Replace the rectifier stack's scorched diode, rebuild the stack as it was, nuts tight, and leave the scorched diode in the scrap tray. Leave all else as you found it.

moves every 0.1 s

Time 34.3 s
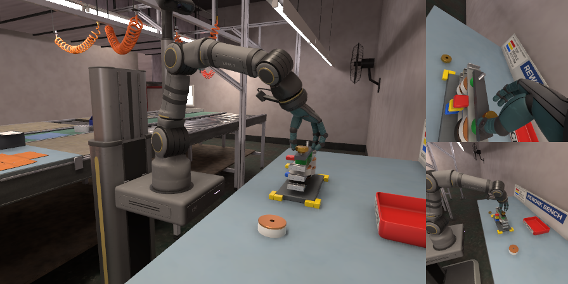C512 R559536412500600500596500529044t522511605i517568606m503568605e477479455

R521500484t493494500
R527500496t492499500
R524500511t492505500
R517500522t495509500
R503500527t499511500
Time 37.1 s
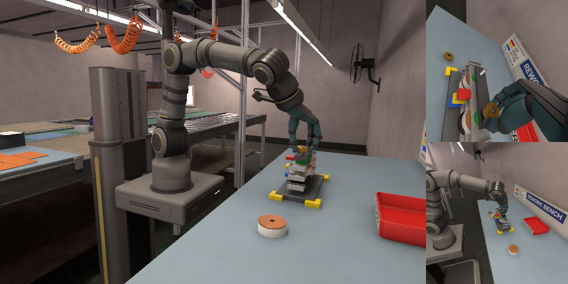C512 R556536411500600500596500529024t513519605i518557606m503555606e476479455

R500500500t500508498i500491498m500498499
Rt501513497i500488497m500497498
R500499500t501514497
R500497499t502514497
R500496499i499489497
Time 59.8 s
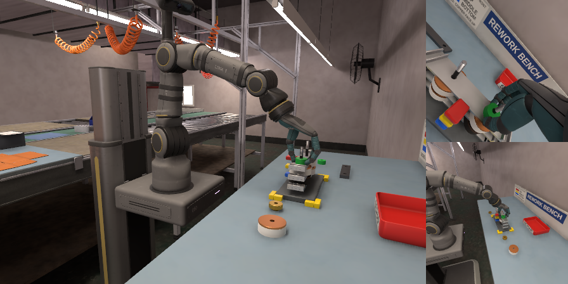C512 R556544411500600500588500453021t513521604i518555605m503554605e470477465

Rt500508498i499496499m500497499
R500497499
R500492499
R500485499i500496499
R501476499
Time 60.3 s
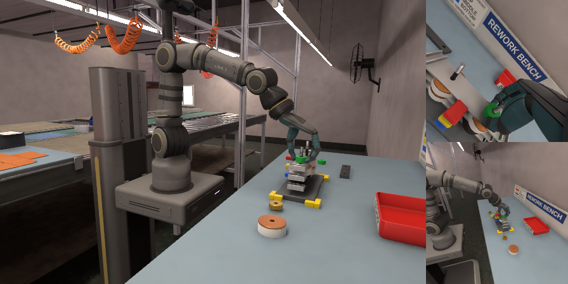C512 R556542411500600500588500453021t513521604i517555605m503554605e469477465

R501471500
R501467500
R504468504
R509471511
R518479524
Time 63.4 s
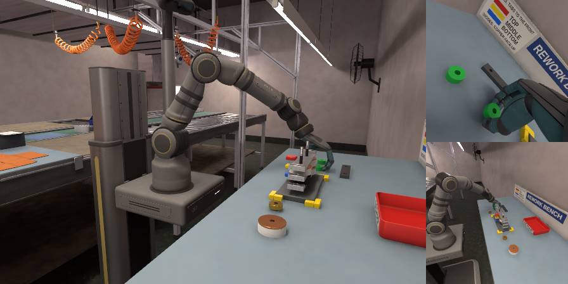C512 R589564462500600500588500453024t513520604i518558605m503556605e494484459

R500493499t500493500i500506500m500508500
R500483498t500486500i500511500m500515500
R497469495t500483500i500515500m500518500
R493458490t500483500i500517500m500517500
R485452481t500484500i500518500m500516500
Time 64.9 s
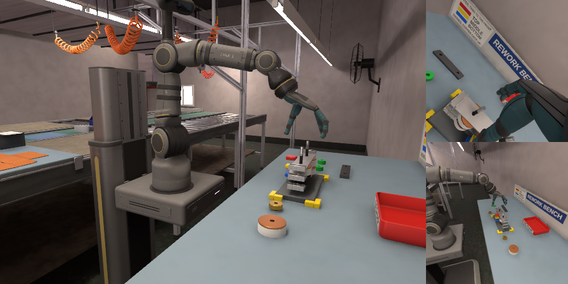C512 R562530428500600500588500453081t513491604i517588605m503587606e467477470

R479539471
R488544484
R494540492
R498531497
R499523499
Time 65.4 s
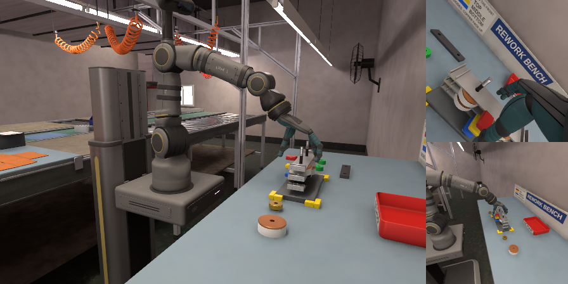C512 R558545422500600500588500453081t513491604i517588605m503587606e467477469

R500514500
hold
hold
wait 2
Rt500507501i500495501m501496500
hold
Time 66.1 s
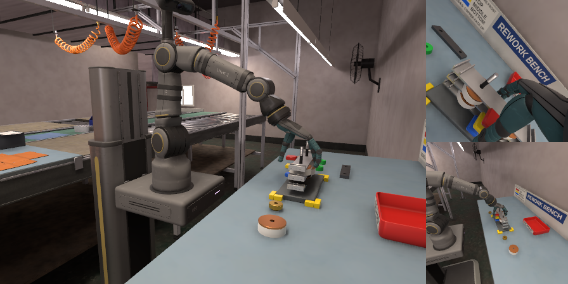C512 R558548423500600500588500453077t513495605i517584606m503585606e467477468

Rt500506500i500495500m500496500
Rt500504500i500496500m500496500
Rt500504500m500496500
Rt500504500i500496500m500496500
Rt500504500m500495500
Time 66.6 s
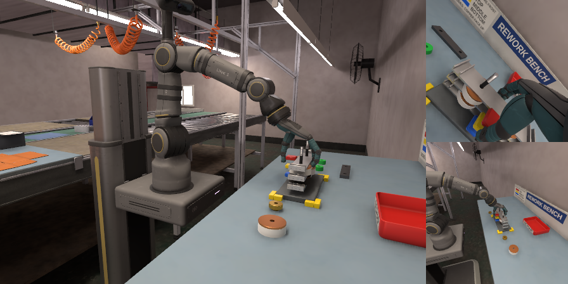C512 R558548423500600500588500453064t513502605i517578606m504579606e467477468

Rt500504500i500497500m500495500
Rt500504500i501500500m500495500
Rt500499500i500501500m500495500
Rt499500500i500501500m500500499
Rt500508500i500495500m500498499
Rt501518499i500490500m500496499
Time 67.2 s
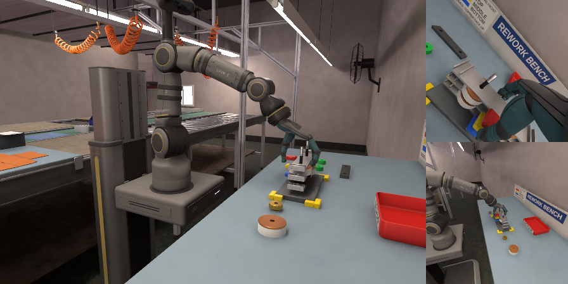C512 R558548423500600500588500453060t513504605i518577606m504575605e467477468

Rt501522498i500486500m500493500
hold
Rt501521497i499484499m500492499
hold
hold
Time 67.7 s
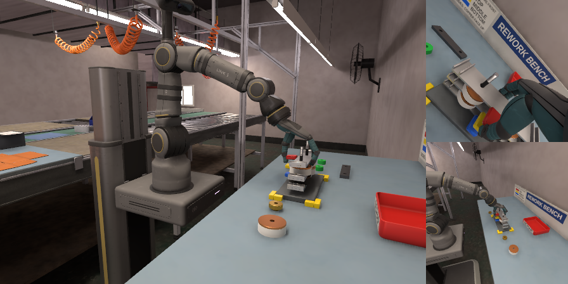C512 R558548423500600500588500453052t513508604i517574605m504569605e467477468

Rm500497500
hold
R500499499
R501494499
R501487499
R501476499
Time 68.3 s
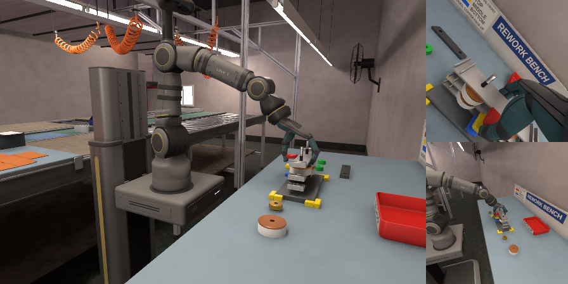C512 R558547423500600500588500453051t513508604i517574605m503569605e467477468

R500468499
R500462499
R502461501
R507463508
R514467517
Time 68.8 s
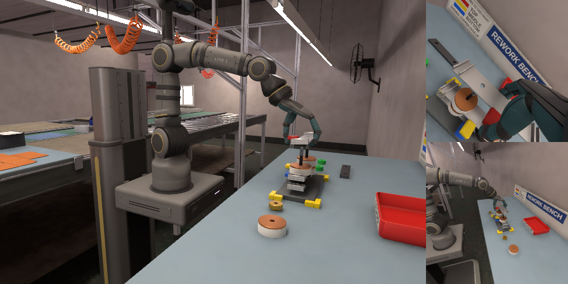C512 R558533423500600500588500453051t512508604i517574605m503569605e465477470

R524477531501500500500
R532486543501501500500
R537497551502501499500
R538505555
R537512556502501499500
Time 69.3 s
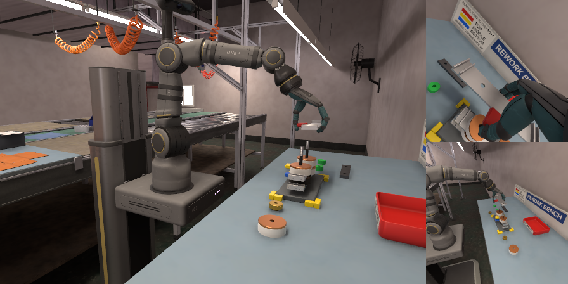C512 R570528439500600501588500452051t512508604i517574605m503569605e470477468

R536517556
R534522555502501499500
R532527554
R529533552
R526539549501501499500
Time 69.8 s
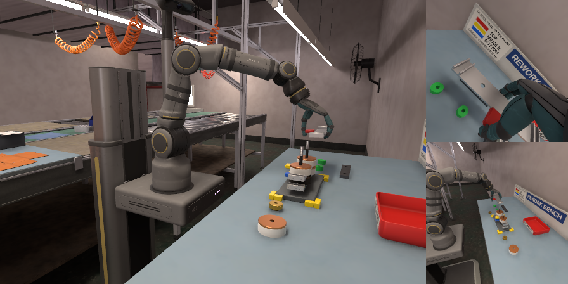C512 R584537460501600503587501451051t512508604i517574605m503569605e481479463

R522547543
R518552536502501499500
R512553525
R507549515501500499500
R502538507e516508497
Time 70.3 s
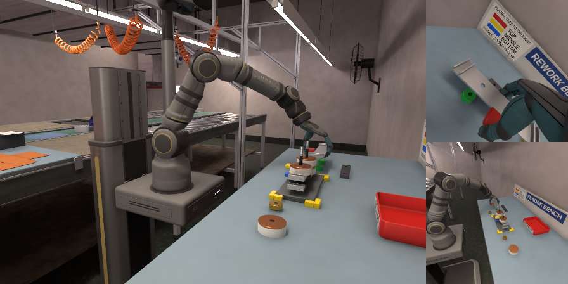C512 R591556474502600504587501450051t512508604i517574605m503569605e495484461

R500526502
R499515500
hold
hold
hold
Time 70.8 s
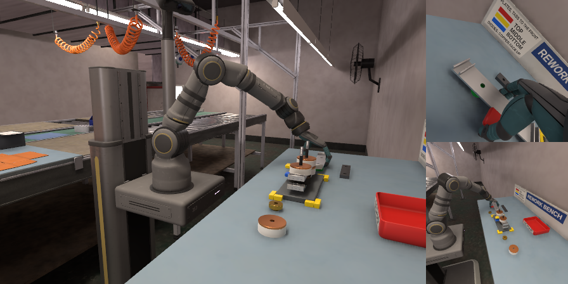C512 R591563475502600504587500450051t512508604i517573605m503569605e497485460

hold
R500500499t502516499i500490500m500498500
Rt501505500i500497500m500499500
Rt500499500i500501500m500501500
Rt500499500
Rt500499500i500501500m500502500
Rt500499500i500502500m500503500
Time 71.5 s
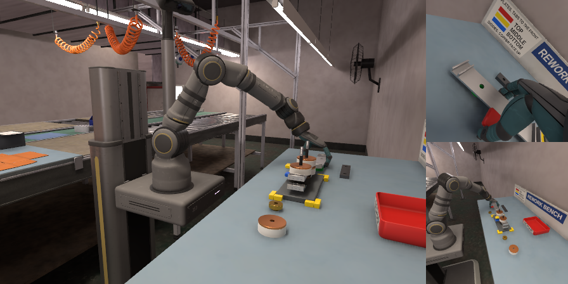C512 R591564475502600504587500450056t512504604i517576605m503570605e497485460

Rt500495500i500505500m500508500
R500499499t500489500i500511500m500515500
R500494499i500509501m500517500
R500489499t500495500i500502501m500511500
R500480499m500501500
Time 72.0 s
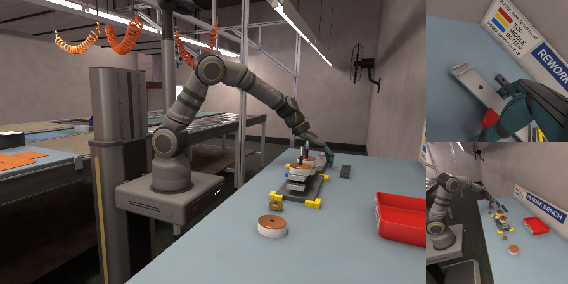C512 R591562475502600504587500450081t512494604i517587605m503588605e497485460

R499473498m500497500
R495466491
R490463481
R483462467499500501500m500499500
R478461458499499501500
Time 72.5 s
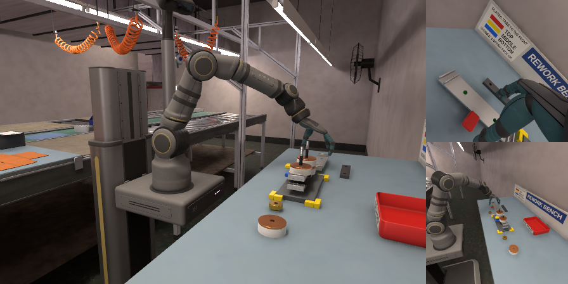C512 R588550470502600504587500450078t512494604i517584606m503585605e490482461

R474462450
R472464447499499501500
R471466445498499501500
R471468444
R470471443498499501500
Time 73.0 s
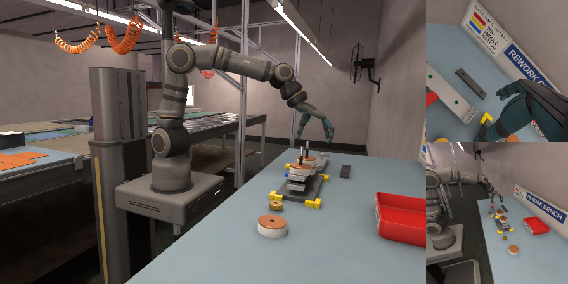C512 R577536450501600502587500451078t512494604i517584606m503584605e475478465

R471475443498498501500
R474485449
R478496458
R486516472
R493533485
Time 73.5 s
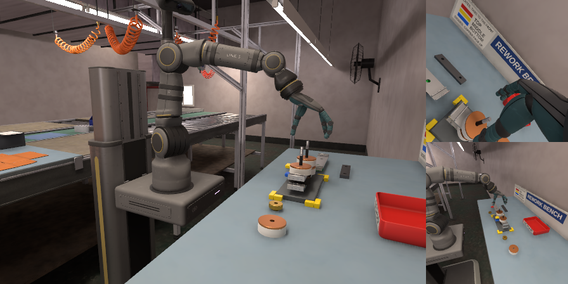C512 R567531432500600501588500453078t512494604i517584606m503584605e469477468

R498541494
R499538498
R499525500
R500513500
hold
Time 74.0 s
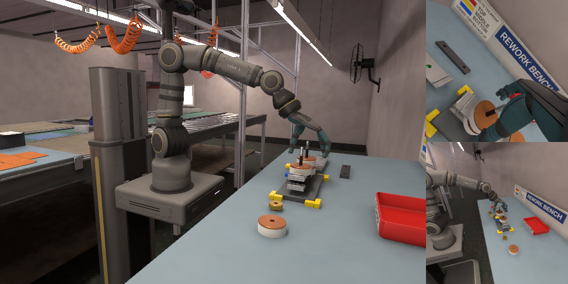C512 R567544431500600501588500453078t512494604i517584606m503584605e471477466

hold
hold
hold
R500503499t500505500i500498499m500494500
R500507499
R499510499t500504500i500498499m500495500
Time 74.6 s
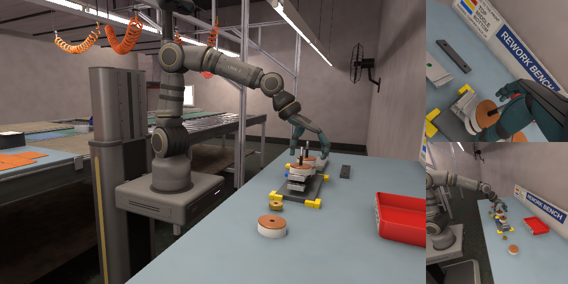C512 R567545431500600500588500453070t513498605i517582605m503580605e471477466

R500510499t500504500i500496500m500495500
R500509499t500504500i500494500m500495500
R500508499t500504500i500494500m500495500
Rt500504500i500495500m500495500
Rt500504500i500494500m500495500
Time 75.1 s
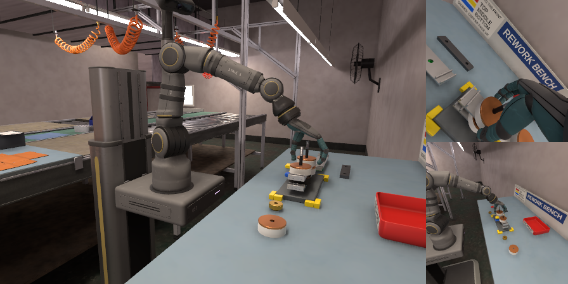C512 R567549430500600500588500453057t513504605i517574605m504572605e472477465

Rt500504500i500494500m500495500
Rt500504500i501495500m500495500
Rt500504500i501495500m500495500
Rt500499500i500495500m500495500
Ri500495500m500500501
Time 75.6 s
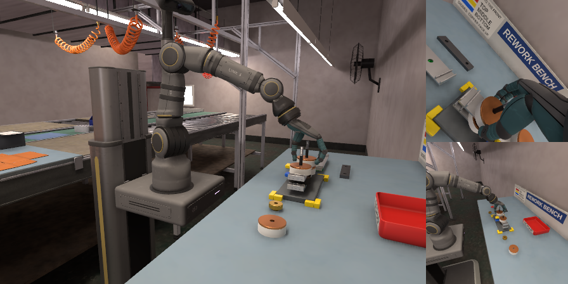C512 R567549430500600500588500453048t512506605i518567605m504565605e472477465

Rt500507500i500497500m500499500
Rt501517499i500494499m500497499
Rt502523497i499490498m500494498
Rt501520497
Rt501521497i499486498m500492498
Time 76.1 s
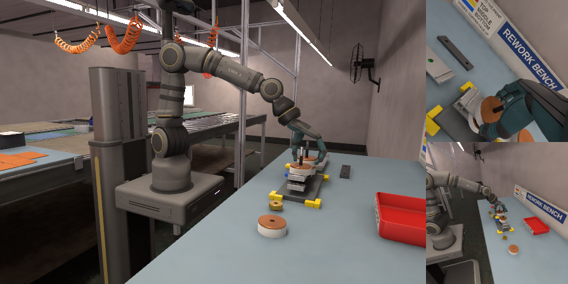C512 R567549430500600500588500453044t513510605i518567605m503565605e472477465

Rt501520497
hold
R500495500
R500487500
R500476499
R500464499
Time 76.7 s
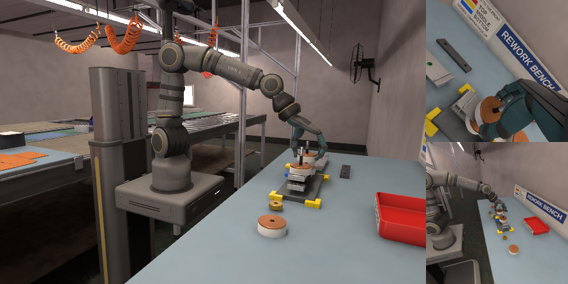C512 R567545430500600500588500453043t513509605i518566605m503565605e471477466

R500457499
R500452500
R498456493
R494463482
R490475465
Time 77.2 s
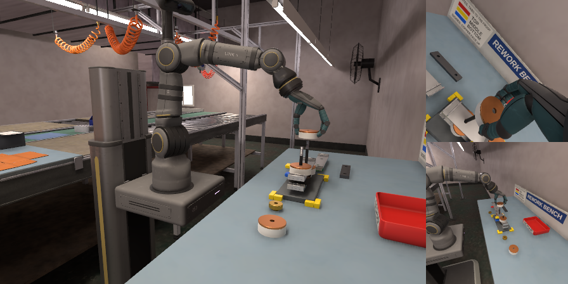C512 R566528428500600500588500453043t513509605i518566605m503565605e469477468

R485486449
R483497436
R483504429
R486510427499500500500
R488515427
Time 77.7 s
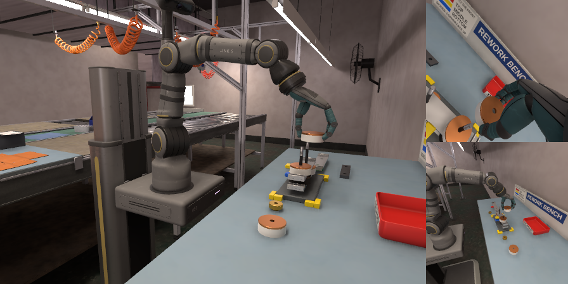C512 R559528403500600501588500453043t513509605i518566605m503565605e472477462

R491520429
R494524430
R497529431t500520497m501493499
R499534433
R501540438
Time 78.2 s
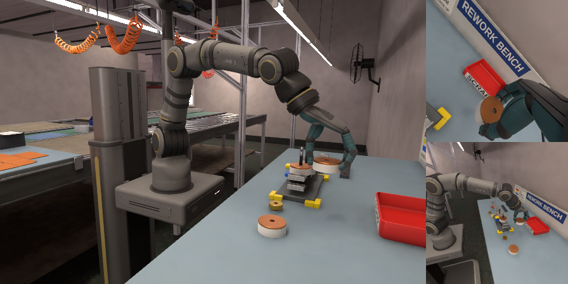C512 R557538376500600500588500453043t512509605i518566605m503565605e480482446

R502546443e516526453
R503551453
R503553466
R502548480
R502537491
